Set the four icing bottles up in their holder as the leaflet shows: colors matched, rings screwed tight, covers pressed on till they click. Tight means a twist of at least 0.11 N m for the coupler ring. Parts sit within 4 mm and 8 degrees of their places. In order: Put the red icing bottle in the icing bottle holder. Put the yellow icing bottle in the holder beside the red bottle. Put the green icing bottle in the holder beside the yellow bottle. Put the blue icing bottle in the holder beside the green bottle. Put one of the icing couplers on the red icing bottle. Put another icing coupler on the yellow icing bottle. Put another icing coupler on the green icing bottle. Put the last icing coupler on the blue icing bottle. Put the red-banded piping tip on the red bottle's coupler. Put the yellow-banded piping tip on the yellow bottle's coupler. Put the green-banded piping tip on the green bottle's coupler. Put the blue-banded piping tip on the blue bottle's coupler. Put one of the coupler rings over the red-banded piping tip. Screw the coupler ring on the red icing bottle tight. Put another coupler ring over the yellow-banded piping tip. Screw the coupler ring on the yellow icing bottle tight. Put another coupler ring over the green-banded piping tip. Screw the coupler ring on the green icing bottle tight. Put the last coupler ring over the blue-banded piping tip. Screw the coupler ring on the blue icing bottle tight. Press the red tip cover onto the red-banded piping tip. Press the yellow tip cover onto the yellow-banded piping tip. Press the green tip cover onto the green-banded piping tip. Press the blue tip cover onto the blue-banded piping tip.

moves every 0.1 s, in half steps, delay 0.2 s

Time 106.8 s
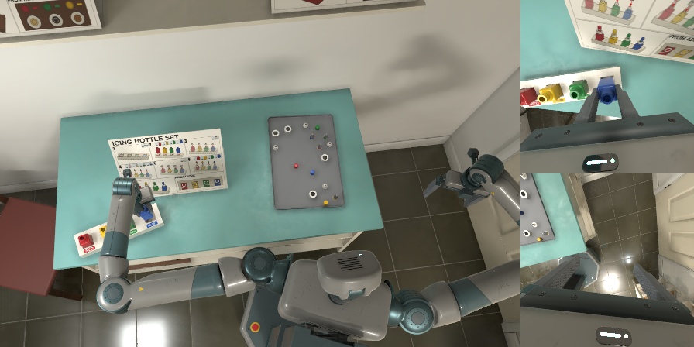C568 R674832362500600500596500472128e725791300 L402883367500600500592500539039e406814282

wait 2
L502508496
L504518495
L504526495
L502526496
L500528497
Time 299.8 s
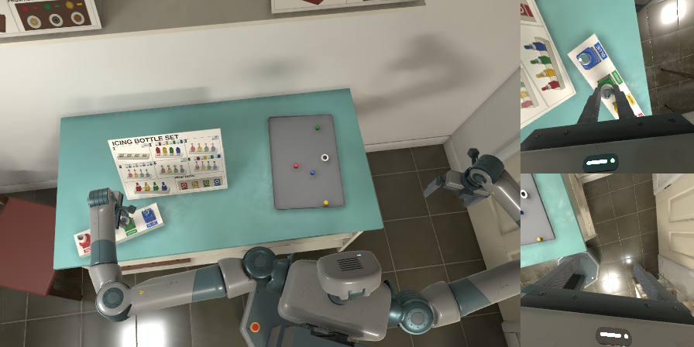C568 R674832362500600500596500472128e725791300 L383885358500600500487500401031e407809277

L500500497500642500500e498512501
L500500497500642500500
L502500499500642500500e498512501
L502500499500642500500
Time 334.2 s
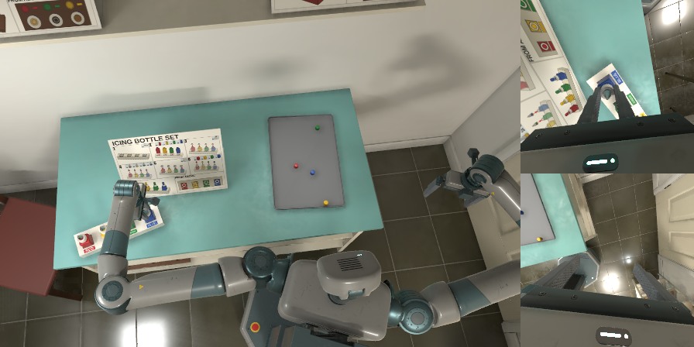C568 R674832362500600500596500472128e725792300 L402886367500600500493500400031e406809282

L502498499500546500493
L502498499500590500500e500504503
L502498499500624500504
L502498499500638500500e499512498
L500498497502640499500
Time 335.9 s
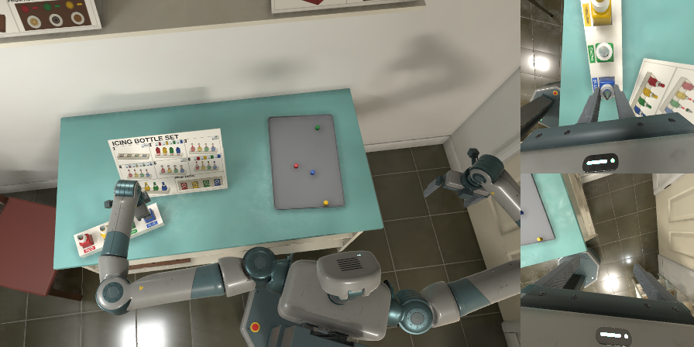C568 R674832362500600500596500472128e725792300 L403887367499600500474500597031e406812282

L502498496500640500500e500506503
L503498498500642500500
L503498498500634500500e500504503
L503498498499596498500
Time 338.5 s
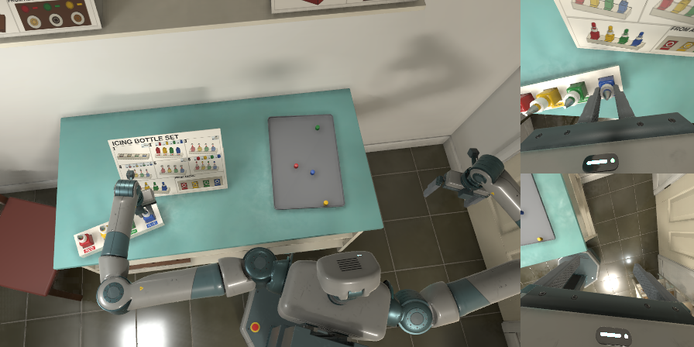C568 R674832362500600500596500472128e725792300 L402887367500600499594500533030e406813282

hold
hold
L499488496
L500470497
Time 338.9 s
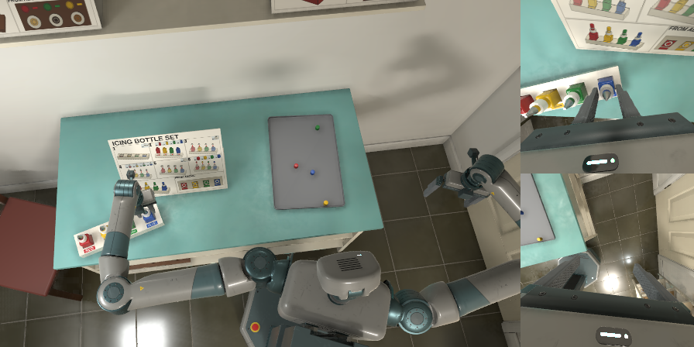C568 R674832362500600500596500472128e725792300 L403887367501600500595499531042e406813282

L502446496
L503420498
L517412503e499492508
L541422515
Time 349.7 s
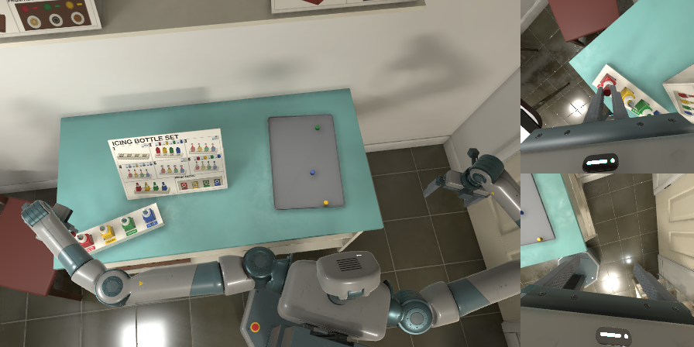C568 R674832362500600500596500472128e725792300 L341871342500600500537500593018e405809287

hold
hold
hold
L506508498
L512518496
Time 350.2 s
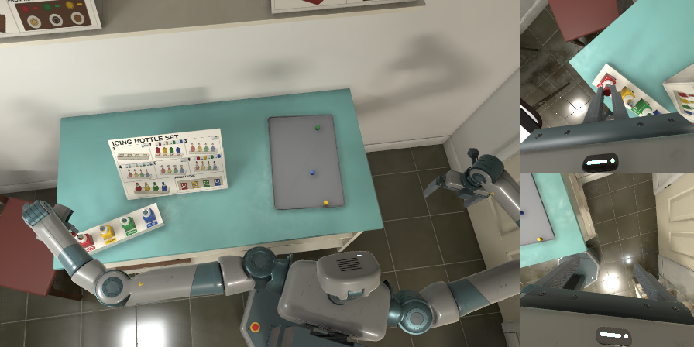C568 R674832362500600500596500472128e725792300 L342871342500600500537500593018e405809286

L515526496
L512528496
L508526497
L503524498
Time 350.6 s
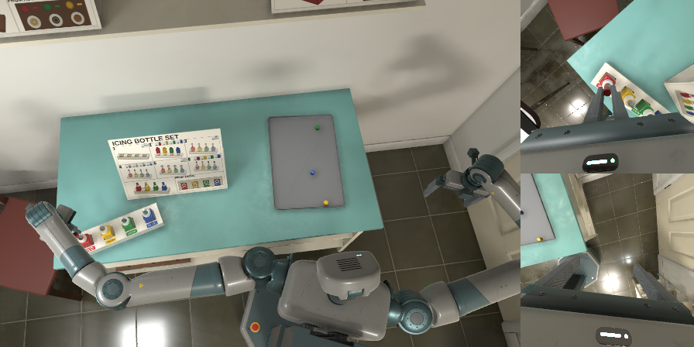C568 R674832362500600500596500472128e725792300 L343875342500600500537500593018e406810284

L502520499
L502516499
L502516499
L500520497
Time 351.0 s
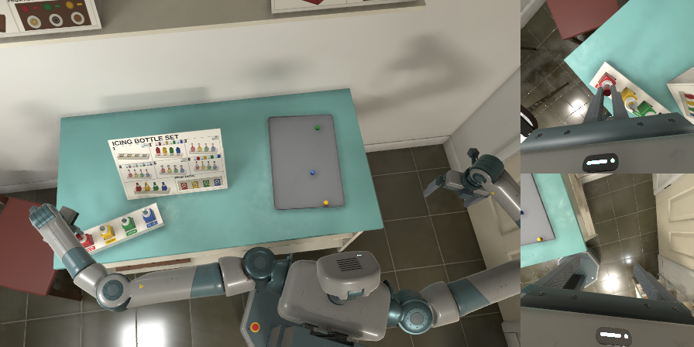C568 R674832362500600500596500472128e725792300 L344878342500600500537500593018e406811284

L500520497
hold
L499512498
L499506498
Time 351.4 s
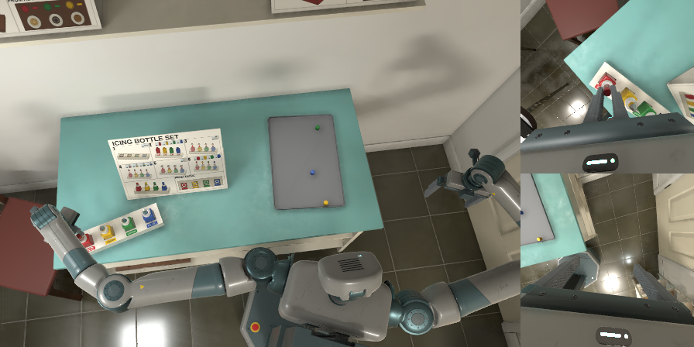C568 R674832362500600500596500472128e725792300 L344879342499600501537500593018e406812284

L499502498e500504503
L500498497e500504500
Le498504501
L500498497
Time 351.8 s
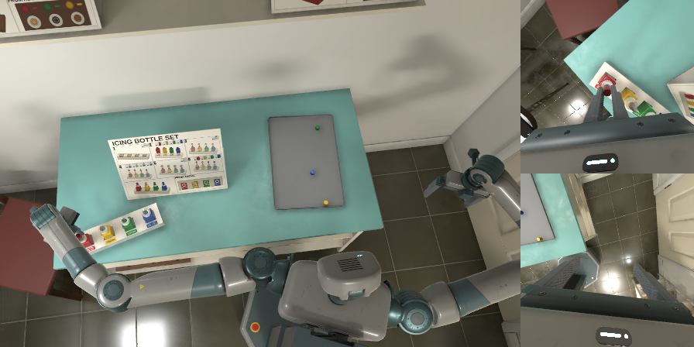C568 R674832362500600500596500472128e725792300 L344879342500600500537500593018e406812284

hold
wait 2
L502494499
L502490499
hold
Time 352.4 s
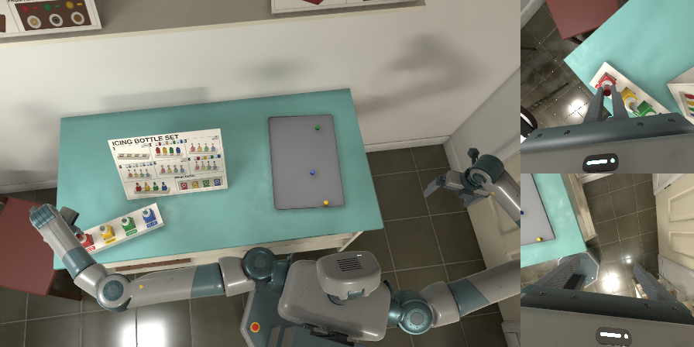C568 R674832362500600500596500472128e725792300 L344878342500600500537500593018e406812284

hold
hold
hold
hold
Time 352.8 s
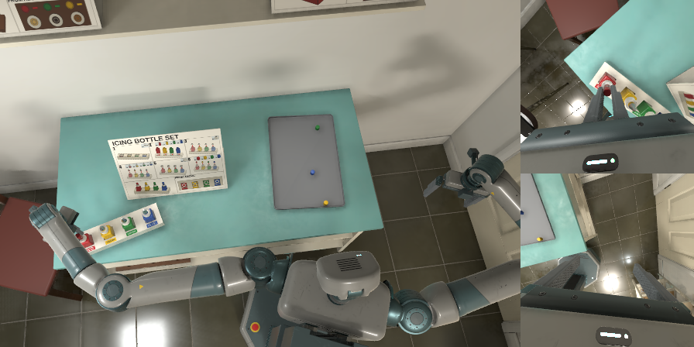C568 R674832362500600500596500472128e725792300 L344878342500600500537500593018e406812284

L500500497
L500504497500498500512
hold
L502502499
hold
L502496499
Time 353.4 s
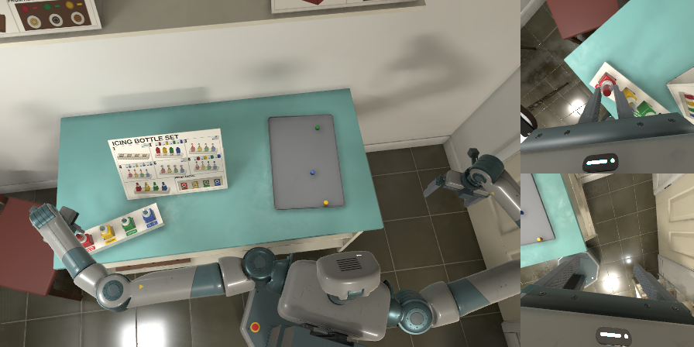C568 R674832362500600500596500472128e725792300 L344878342500600500537500593030e406812284

L502480496
L503462498
L516440505500502500500
L536430518500504500500
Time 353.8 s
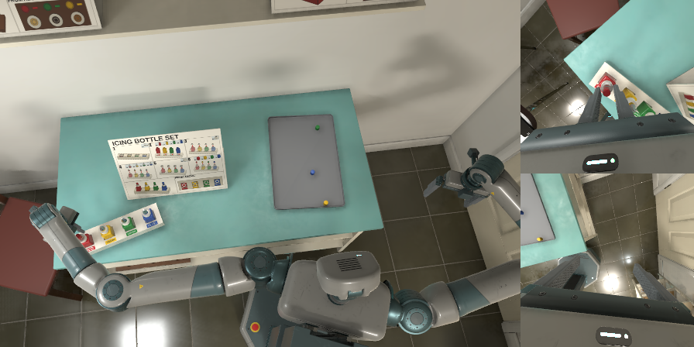C568 R674832362500600500596500472128e725792300 L344878342500600500536500593030e406812284

L573440538500508500500e505482484
L608460555500512500500e507494475
L634484567500516500500
L650500571500520500500
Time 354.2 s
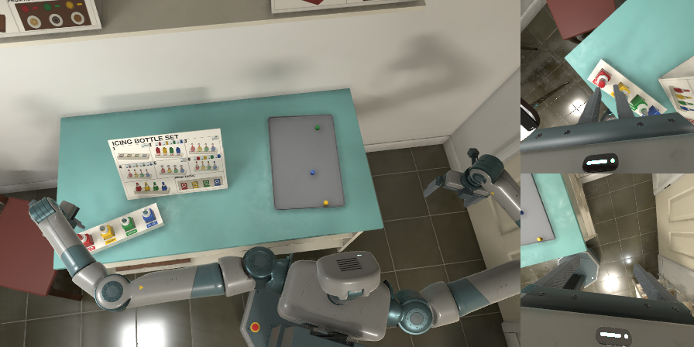C568 R674832362500600500596500472128e725792300 L349868345500600500538500592030e406807283

L657512571500522497500
L660516568500524497500e498508507
L662518567500524497500e494514519
L662520564500526497500
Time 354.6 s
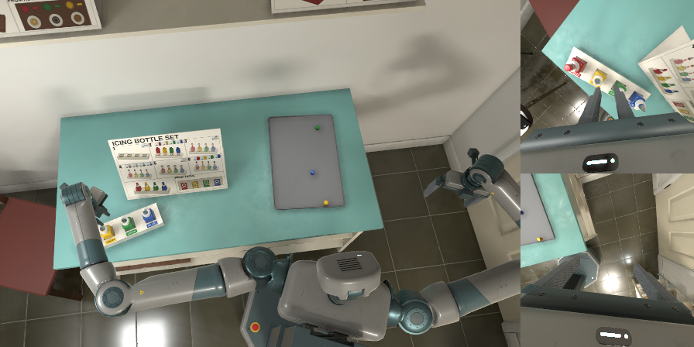C568 R674832362500600500596500472128e725792300 L372867357499600499548501588030e407807280

L664520560502524496500
L666520556502524496500
L668520552500524497500e490510564
L668520549500526497500e490516577
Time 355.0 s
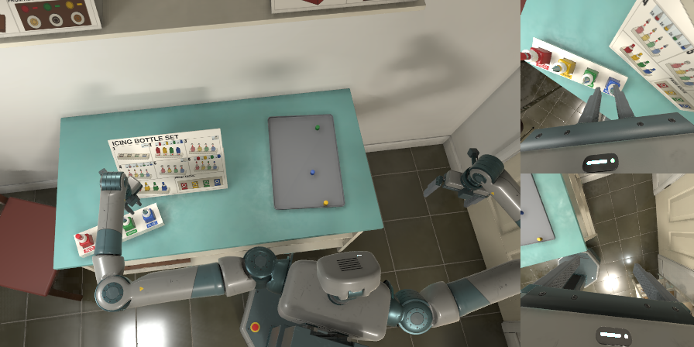C568 R674832362500600500596500472128e725792300 L399870368499600499560501580030e406808284

L669520547500526497500e491520589
L669520544500524497500e495520604
L671520540500524497500e498522616
L672520534500524497500
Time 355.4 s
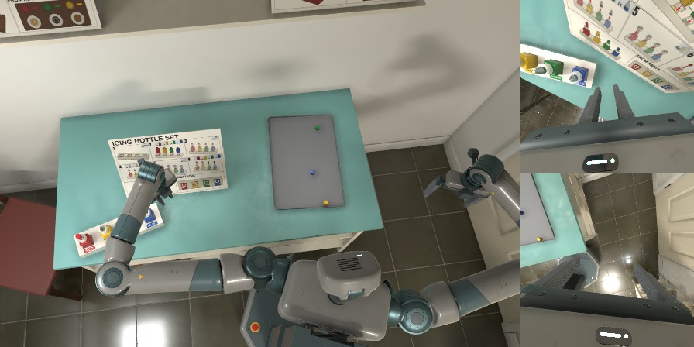C568 R674832362500600500596500472128e725792300 L427874377499600500571501570030e404810296

L673520531500524497500
L672520527500524497500
L674520523500524497500
L674520520500526497500
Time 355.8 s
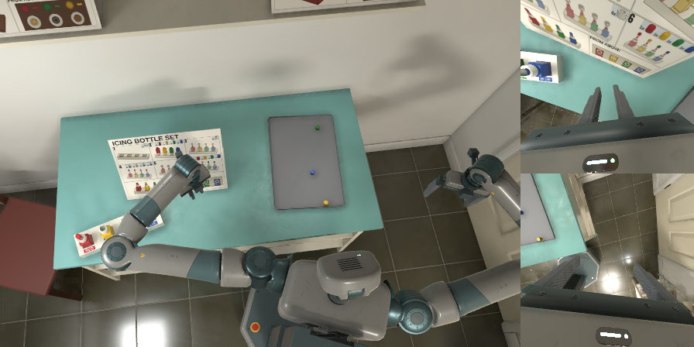C568 R674832362500600500596500472128e725792300 L459878384499600500581501559030e406815323

L674520516500526497500
L673520511499524498500e586542680
L673520509499524498500e604544677
L672518504502524499500e622540671
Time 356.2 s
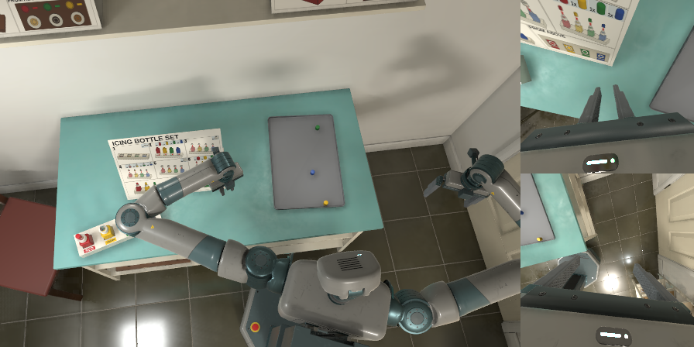C568 R674832362500600500596500472128e725792300 L485881388499600500588501548030e412820345

L673518499500524497500e635542659
L672520494500524497500e648540647
L672518494500524497500e664536635
L672520490500524500500e672536621
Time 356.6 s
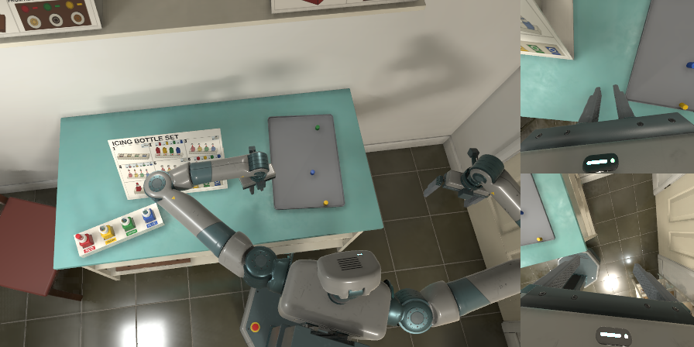C568 R674832362500600500596500472128e725792300 L514885389499600500594501535030e432828374

L671518485502524499500e679530604
L671518483502524499500e681528587
L669518479500522497500e680524568
L664518476500520497500
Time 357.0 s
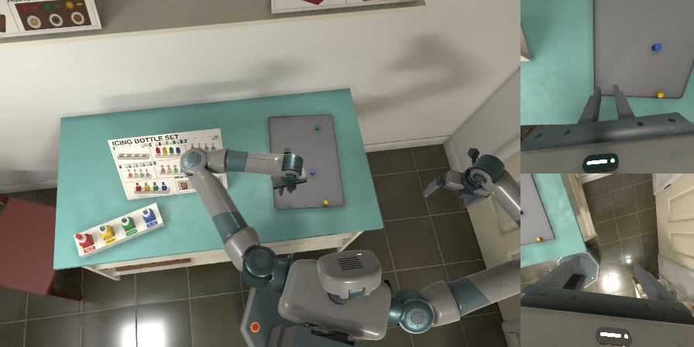C568 R674832362500600500596500472128e725792300 L543888388499600500598501521030e461833396

L647520476500514497500
L623522478
L585526484500504497500
L550526490
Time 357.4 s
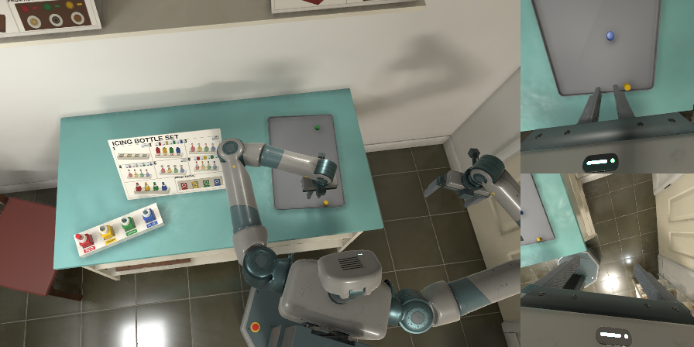C568 R674832362500600500596500472128e725792300 L574892384499600500600501509030e497838407

L522518496
hold
hold
L499500498
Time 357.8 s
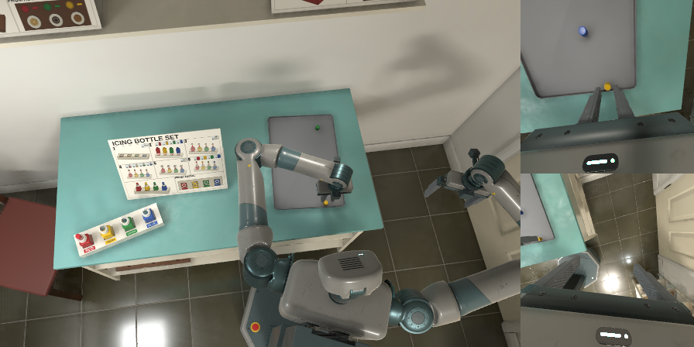C568 R674832362500600500596500472128e725792300 L583896382500600500600500508030e503841407

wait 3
L496498498
L494498499
L494498499
L494498499
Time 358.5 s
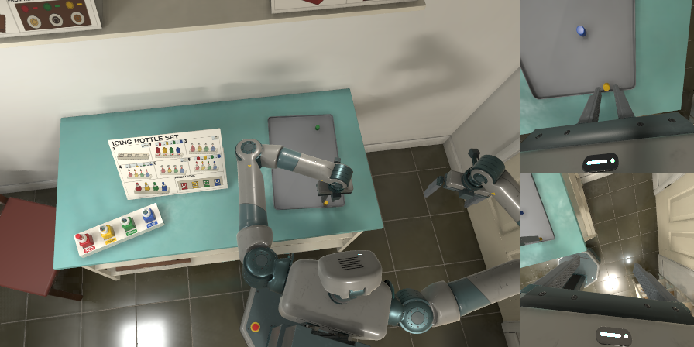C568 R674832362500600500596500472128e725792300 L584897382500600500600500508030e503841407

hold
hold
hold
L498514501
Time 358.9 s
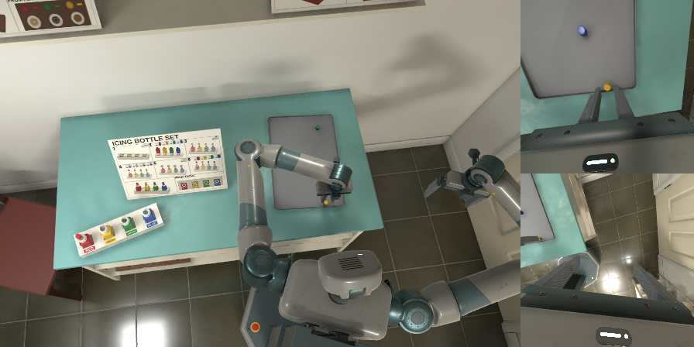C568 R674832362500600500596500472128e725792300 L583896382500600500600500508030e503841407

L497530502
L497546502
L497550502
L497542500
L497530500
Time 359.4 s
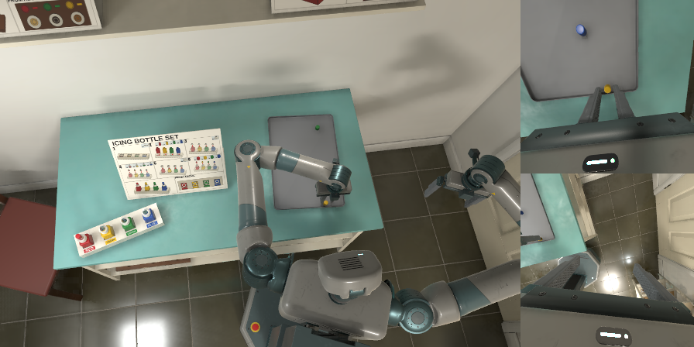C568 R674832362500600500596500472128e725792300 L583901383500600500600500508030e502843407

hold
hold
hold
L499498498500500500470
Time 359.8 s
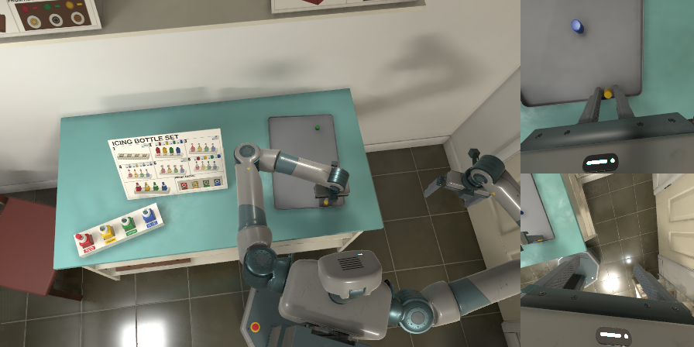C568 R674832362500600500596500472128e725792300 L583907383500600500600500508030e501847406

hold
hold
hold
L497496500
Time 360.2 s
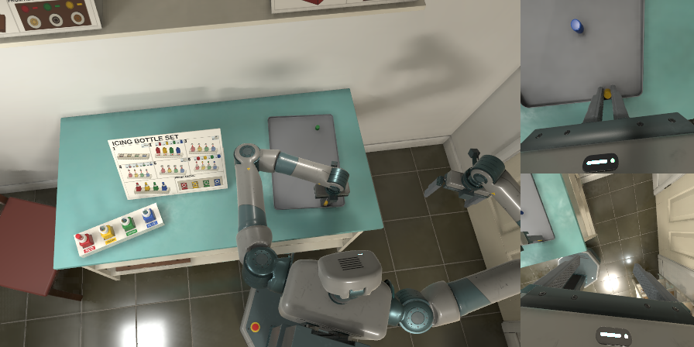C568 R674832362500600500596500472128e725792300 L583907383500600500600500508018e501847406

L497482500
L493464500
L471446504500498500500
L443436510500496500500
L409442518500494500500
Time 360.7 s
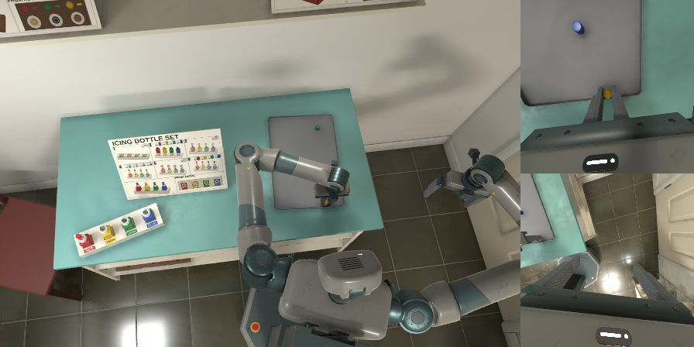C568 R674832362500600500596500472128e725792300 L583905383500600500600500508018e501846406

L385452523500490500500
L368466523498488501500
L362472522500484503500
L361478521500484503500
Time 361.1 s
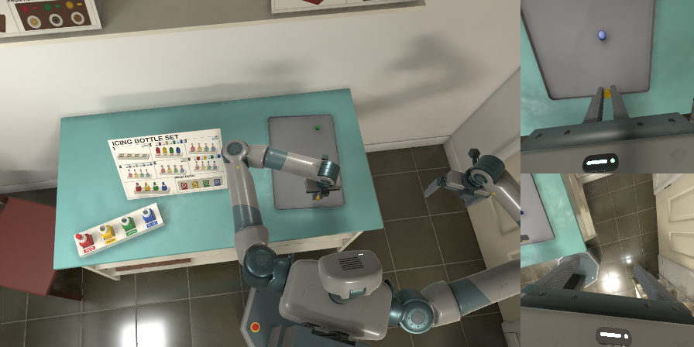C568 R674832362500600500596500472128e725792300 L568894387501600500599499512018e482838404

L361480518501484502500
L361480514500484500500
L360480512500484500500e361468416
L360480509498484501500
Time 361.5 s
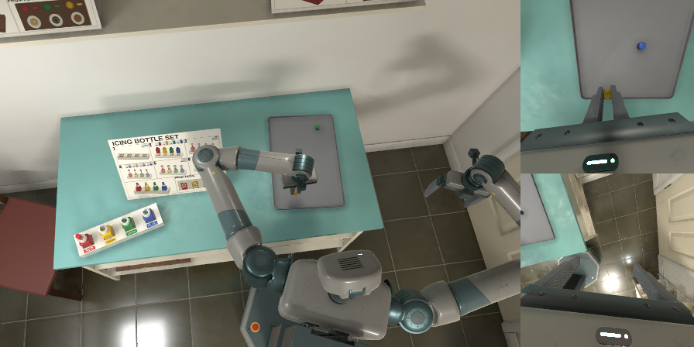C568 R674832362500600500596500472128e725792300 L547891390500600500598500520018e463836397

L362480508500482503500
L361480504500482503500
L360480502501484502500
L359478498500484500500
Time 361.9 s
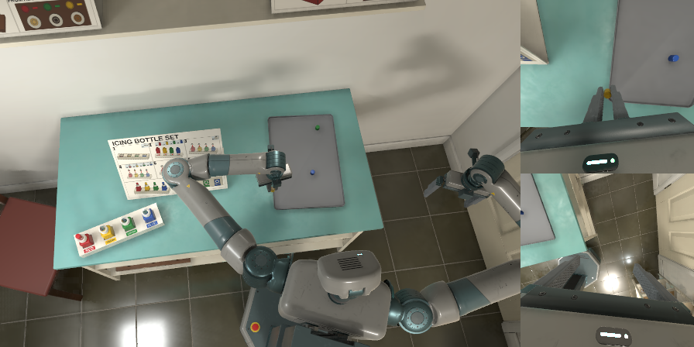C568 R674832362500600500596500472128e725792300 L523888392500600500596500529018e440830382

L359478495500484500500
L360478492500484500500
L361480491501484502500
L362478488501482502500
